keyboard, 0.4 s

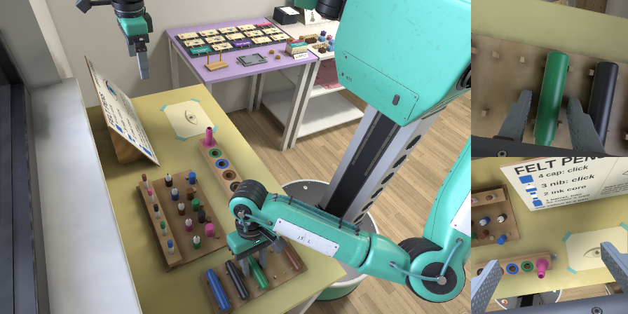R -220 390 687, 0 100 0, -46 0 89, 110. L 103 711 300, 17 94 -30, -88 1 -47, 40. Base. Camera 733, 6 72 69, 100 -8 0

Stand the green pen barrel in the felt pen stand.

L> r1 x40
